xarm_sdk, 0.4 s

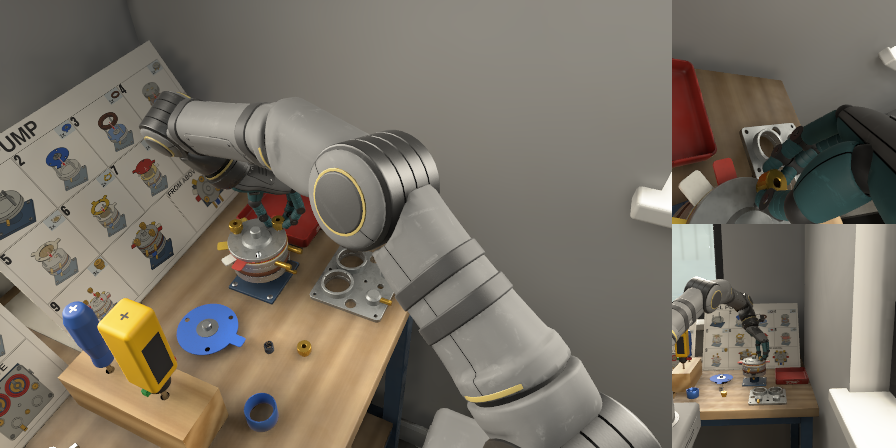R 478 -263 107, -1 1 -100, -83 -55 0, 11, tips 13 27 104, 20 50 105, 6 51 105. Base. Camera 143 204 638, 33 -64 -69, -90 -43 -3
arm.set_servo_cartesian([477.9, -263.1, 107.4, 179.9, 0.4, -56.3])
arm.set_gripper_position(118)
arm.move_thumb(12.8, 26.6, 104.4)
arm.move_index(20.3, 50.1, 105.5)
arm.move_middle(5.6, 50.6, 104.9)
base.move(0.0, 0.0, 0.0)

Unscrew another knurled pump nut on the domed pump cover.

arm.set_servo_cartesian([477.6, -263.1, 108.3, 180.3, 0.1, -3.1])
arm.set_gripper_position(0)
arm.move_thumb(14.6, 42.7, 98.7)
arm.move_index(18.9, 41.5, 102.6)
arm.move_middle(5.3, 42.8, 101.9)
